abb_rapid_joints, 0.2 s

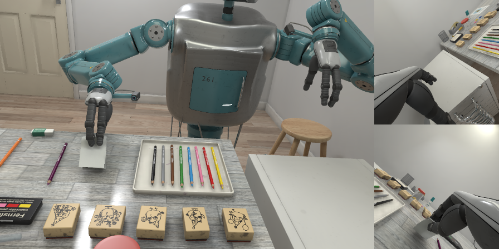R joints 34 66 -18 123 11 -44 60, 642 -343 67, 63 2 -77, 77 1 63, 2, tips 14 33 125, 21 49 125, 4 51 126. L joints 97 45 -43 132 67 -116 67, 510 200 167, 0 0 -100, -100 0 0, 96, tips 15 12 123, 21 -106 124, 4 -106 125. Torso joints 91. Camera 1203 -201 380, -90 9 -42, 5 99 9
T_ROB_R: MoveAbsJ [34.5,65.8,-17.9,123.4,10.9,-43.7,59.5], vmax, fine, tool0;
T_ROB_R: g_MoveTo 2.3;
T_ROB_R: Set_thumb [14.4,32.7,124.9];
T_ROB_R: Set_index [20.8,48.7,125.1];
T_ROB_R: Set_middle [3.9,51.4,125.7];
T_ROB_L: MoveAbsJ [96.6,45.0,-42.6,132.1,67.0,-115.7,66.9], vmax, fine, tool0;
T_ROB_L: g_MoveTo 96.0;
T_ROB_L: Set_thumb [15.2,12.0,123.1];
T_ROB_L: Set_index [21.2,-105.6,124.3];
T_ROB_L: Set_middle [4.1,-106.2,125.3];
Set_torso [90.8];

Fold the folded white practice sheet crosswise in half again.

T_ROB_R: MoveAbsJ [21.4,62.2,-10.6,124.8,-3.4,-37.4,65.2], vmax, fine, tool0;
T_ROB_R: g_MoveTo 0.0;
T_ROB_R: Set_thumb [16.1,45.6,121.1];
T_ROB_R: Set_index [20.1,43.0,122.5];
T_ROB_R: Set_middle [4.3,46.6,123.1];
